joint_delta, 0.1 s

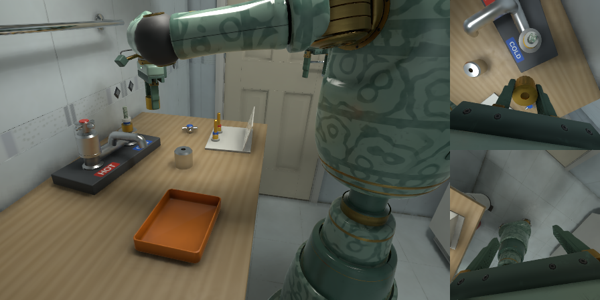R joints 93 54 -88 117 -127 111 -153, 414 -232 203, 0 0 -100, 0 -100 0, 110. L joints 77 53 -72 77 115 -111 143, 529 394 146, 0 1 -100, 100 -9 0, 40. Torso joints 392. Base. Camera -266 698 409, 72 -53 -45, -58 -81 3

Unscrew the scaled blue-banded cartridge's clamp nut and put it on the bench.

L458468502514454543428461 B500500500
